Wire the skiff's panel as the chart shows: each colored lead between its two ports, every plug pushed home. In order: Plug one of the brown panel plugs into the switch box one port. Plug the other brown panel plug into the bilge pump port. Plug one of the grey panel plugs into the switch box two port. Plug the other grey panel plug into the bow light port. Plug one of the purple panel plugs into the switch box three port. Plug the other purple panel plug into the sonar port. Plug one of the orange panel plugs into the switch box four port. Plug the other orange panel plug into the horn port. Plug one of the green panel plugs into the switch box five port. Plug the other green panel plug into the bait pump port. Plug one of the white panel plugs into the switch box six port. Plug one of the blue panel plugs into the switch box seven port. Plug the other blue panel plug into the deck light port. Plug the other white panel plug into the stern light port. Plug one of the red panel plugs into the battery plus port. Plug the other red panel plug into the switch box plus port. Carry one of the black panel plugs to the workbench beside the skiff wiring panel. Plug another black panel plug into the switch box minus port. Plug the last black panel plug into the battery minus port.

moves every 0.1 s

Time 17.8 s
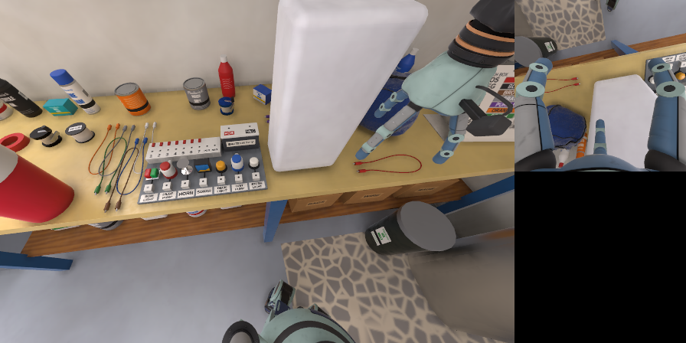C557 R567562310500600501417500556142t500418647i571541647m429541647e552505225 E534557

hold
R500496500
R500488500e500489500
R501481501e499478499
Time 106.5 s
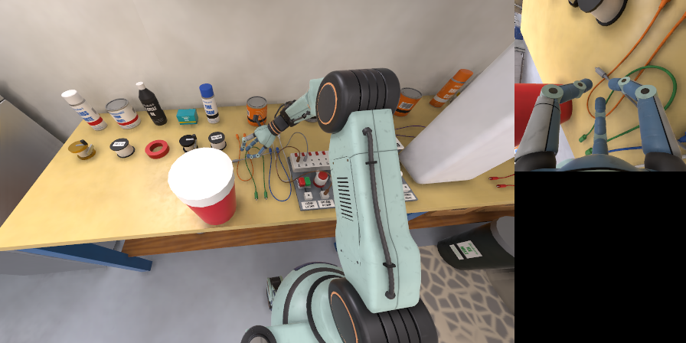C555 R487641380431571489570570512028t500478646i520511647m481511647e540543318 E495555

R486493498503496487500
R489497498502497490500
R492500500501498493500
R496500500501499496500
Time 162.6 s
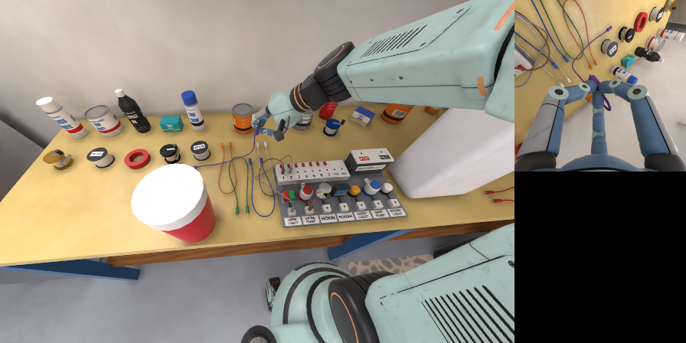C555 R505586354442574533446435553005t500485646i510501643m494500640e550504254 E495555

R556535501510480486500
R552535501509480488500
R532523501505487492500
R511508501
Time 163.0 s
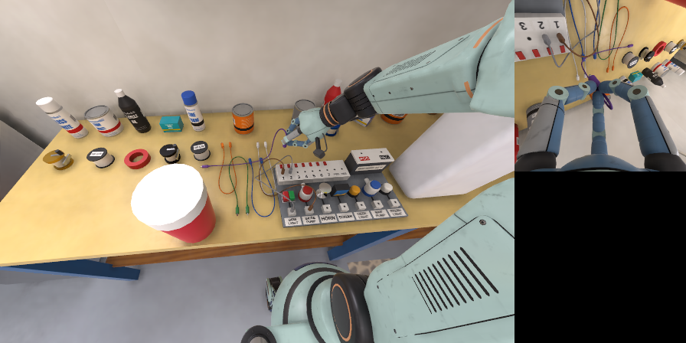C555 R525599354446579528426439529005t500485646i510501643m494500640e551505261 E495555

hold
hold
hold
hold
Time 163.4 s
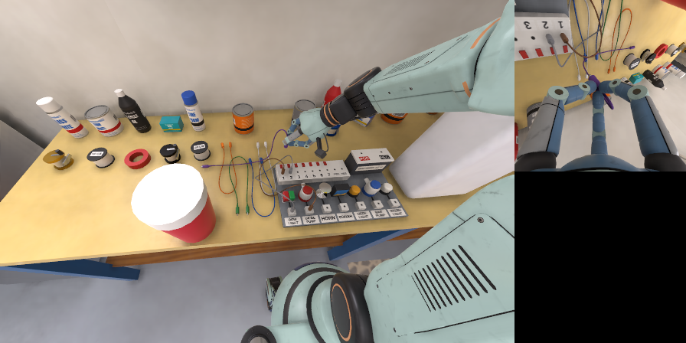C555 R525600354447580528425440529005t500485646i510501643m494500640e551505262 E495555

hold
hold
hold
R519520501501493498500
R537540501502486496500
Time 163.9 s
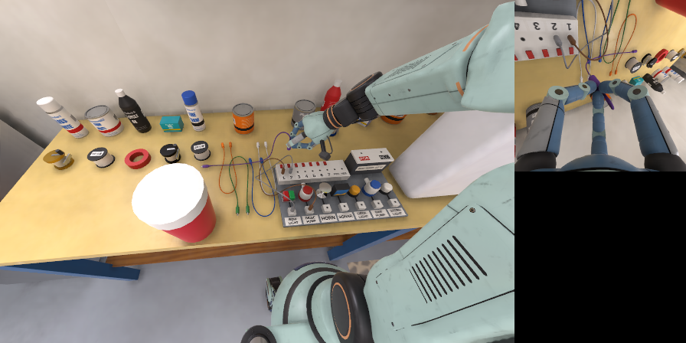C555 R531605354447581525422442522005t500485646i510501643m494500640e552506265 E495555

R538549502500486497500
R529547501498489498500
R519541500496493499500
R512533500495497500500
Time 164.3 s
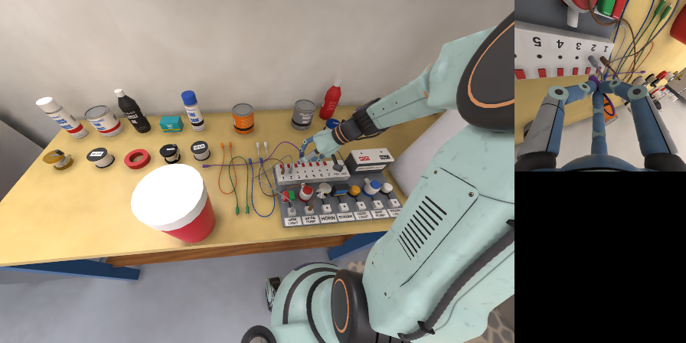C555 R542624354445583514418444513005t500485646i510501643m494500640e559513282 E495555

R506524500496499500500
R503515500497500500500
R501507499
R500502500
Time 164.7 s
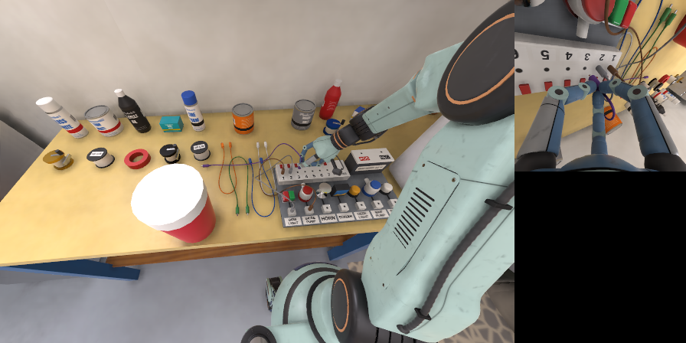C555 R543630354445583511419444515005t500485646i510501643m494500640e561516289 E495555

hold
hold
hold
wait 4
R500500499
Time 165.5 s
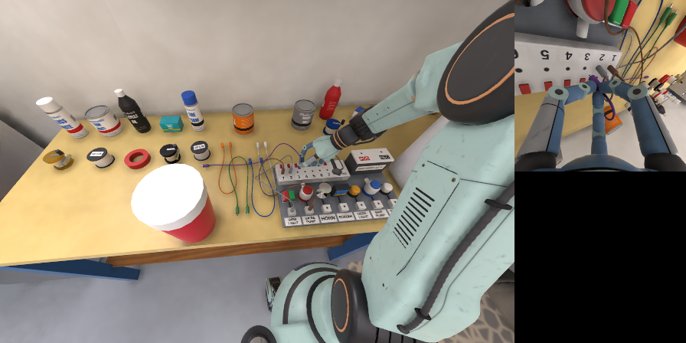C555 R543630354445583511418444515005t500485646i510501643m494500640e561516289 E495555

hold
hold
hold
R500505499
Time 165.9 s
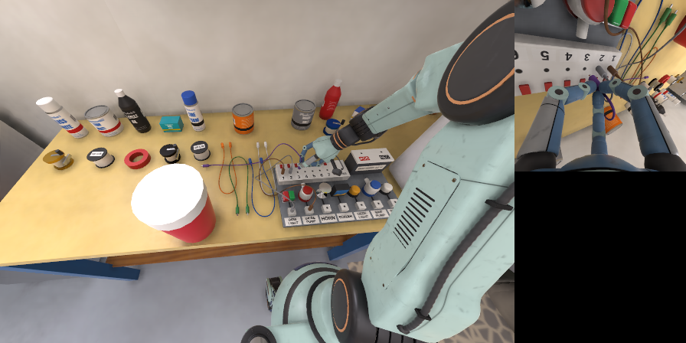C555 R543630354445583511418444515005t500485646i510501643m494500640e561516289 E495555

R501509499499500501500
R501511499
R501511500500500501500
R500508500500500501500
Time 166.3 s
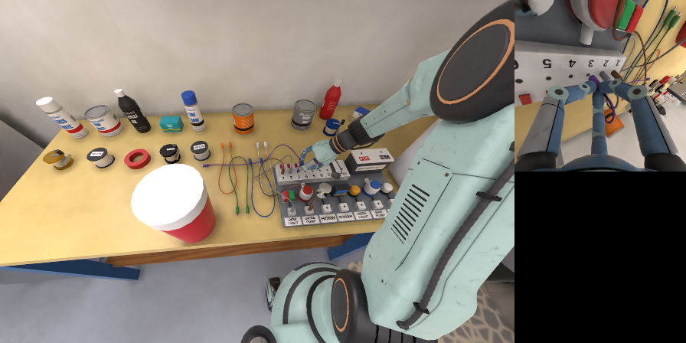C555 R543635354444582510419443515005t500485646i510501643m494500640e562518292 E495555

R499505501
R498503502
R498502502
R499502501
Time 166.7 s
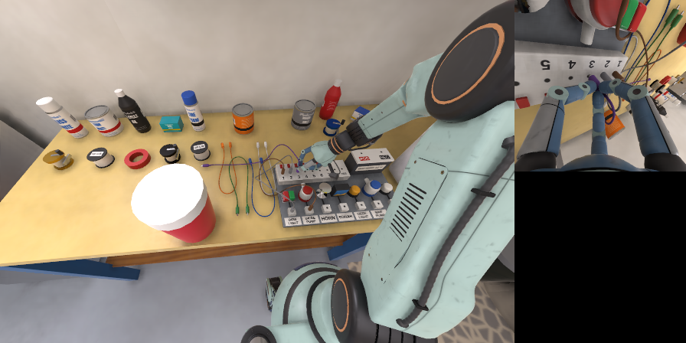C555 R543636354444582510419443515005t500485646i510501643m494500640e562519293 E495555

R500503501
R500505500
R500505499
hold
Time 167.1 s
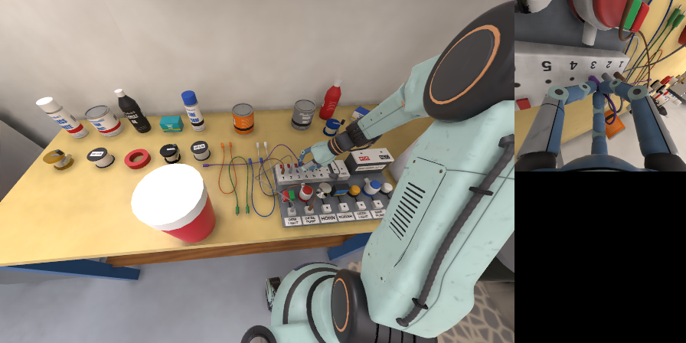C555 R543637354444582510419443515005t500485646i510501643m494500640e562520294 E495555

Rt500499501
hold
Rt500499502
hold
R499503500t500501501
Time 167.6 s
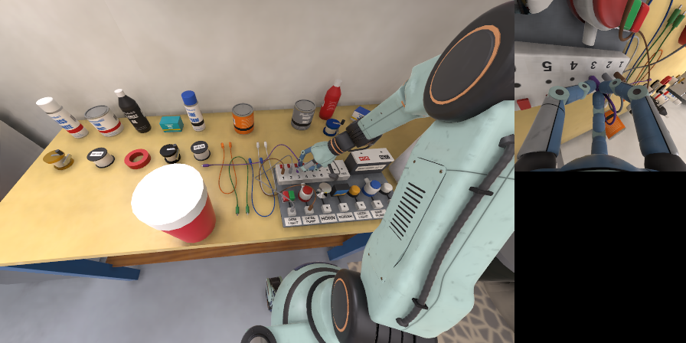C555 R543637354444582510419443515006t500484648i510501643m494500640e562520294 E495555

Rt500502499
R499505500
R500506500
R500508500
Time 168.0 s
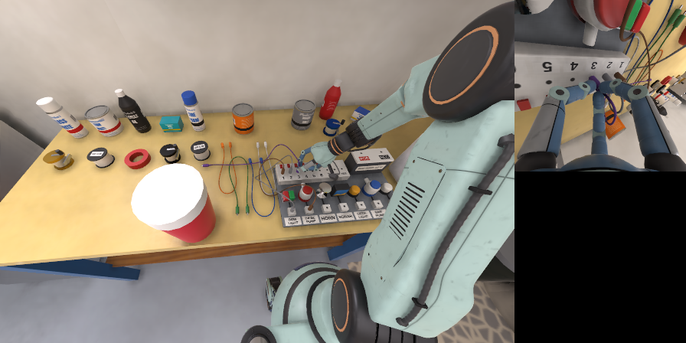C555 R543638355444582510419443515005t500484647i510501643m494501640e562520294 E495555

R500509500
R500510500t500500499
R500508500
Rt500500499
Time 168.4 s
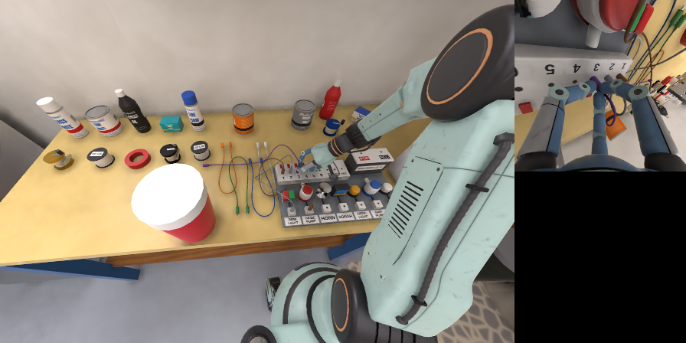C555 R543639355443582510420442515006t500485646i510503643m494502640e563521296 E495555

hold
hold
Rt500493501i510510505m485511508
Ri512512505m482513509
R498505500i514513505m480514509
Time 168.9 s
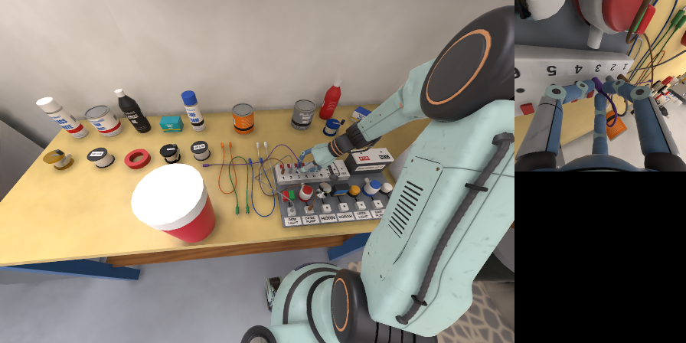C555 R544640354443582510420443515019t500480647i515508645m486508645e563521296 E495555

R498500500t500498500i508506503m490506504
R500497499i501499500m500499500
R501497499i497497499m505496498
R503494500
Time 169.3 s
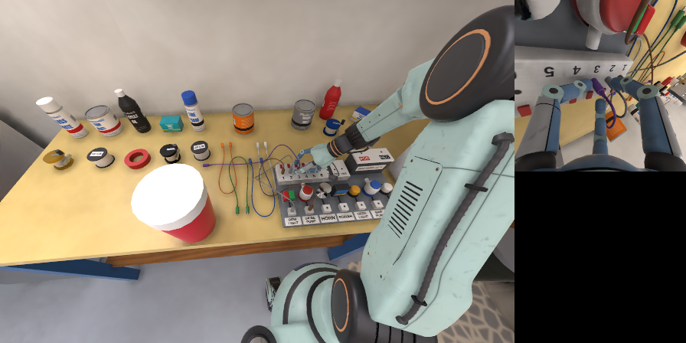C555 R543640354444582510419443515032t500478647i521513647m478513648e563521295 E495555

R505489499i498498499
R508481498499501500500
R511473498498503501500
R509466499495507502500
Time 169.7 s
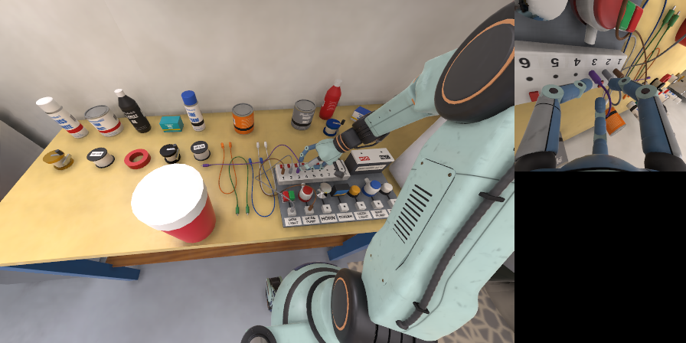C555 R547631354444582510420443518028t500478647i520511647m481511647e563517290 E495555

R503462500490512503500
R491463502485518504500
R480466504482522505500
R469472507480524506500
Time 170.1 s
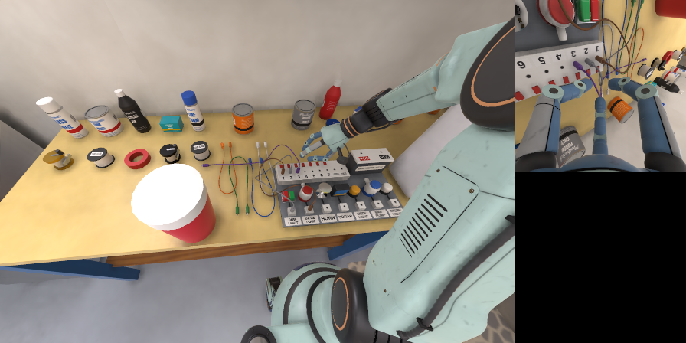C555 R543615354441581509432445548028t500478647i520511647m481511647e560513282 E495555

R463479508479525507500
R459486509478525507500
R457491509477525506500
R455496509477525506500
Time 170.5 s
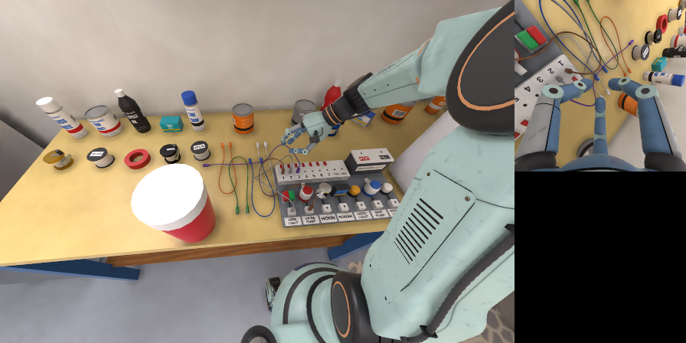C555 R526608358437577506461463584028t500478647i520511647m481511647e555512282 E495555

R455500509478525506500
R455504509477525505500
R455506509477525505500
R456509509477524505500
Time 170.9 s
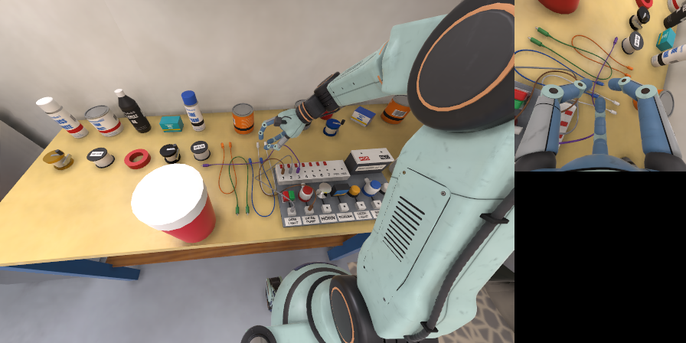C555 R506609362433574504498494600028t500478647i520511647m481511647e549515287 E495555

R456511510476524505500
R457514510476524505500
R458516509476523505500
R459520509475523504500
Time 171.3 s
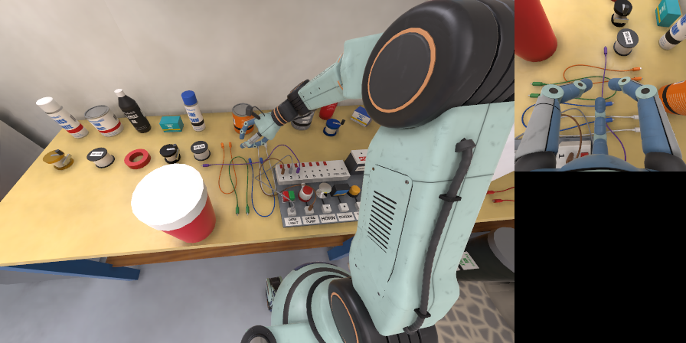C555 R486614366429570501531531590028t500478647i520511647m481511647e543520295 E495555

R460522509475523504500
R463525508475522504500
R465529507474522503500
R468533507474522503500
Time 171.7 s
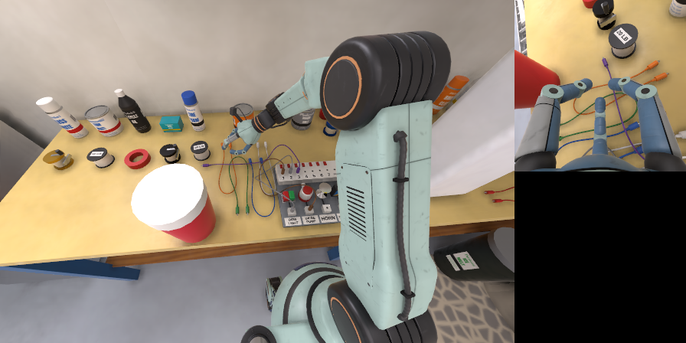C555 R469625369425566498554562557028t500478647i520511647m481511647e535529305 E495555

R473536507474522503500
R480536505476520503500
R486533503480516502500
R493525502486512501500
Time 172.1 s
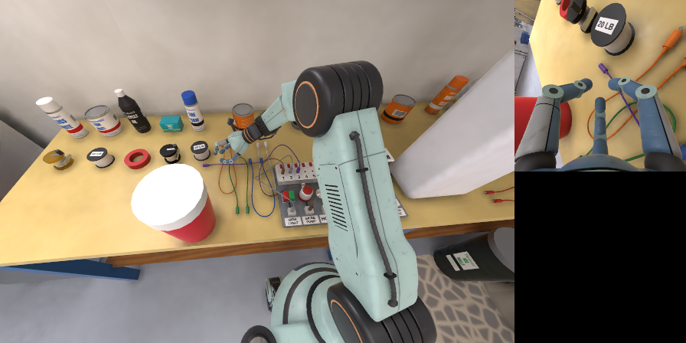C555 R460639371422562497561578515028t500478647i520511647m481511647e529540314 E495555

R497517501491508501500
R499508501496504501500
hold
R501500500500500500500
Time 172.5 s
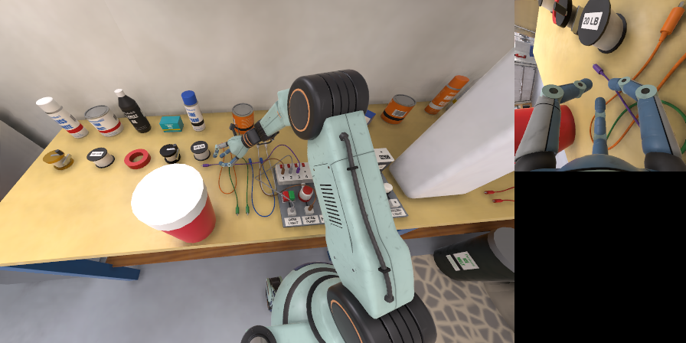C555 R459644372421561497561579503028t500478647i520511647m481511647e528543316 E495555

hold
R500500500
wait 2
R495502500
R490504500500499500500
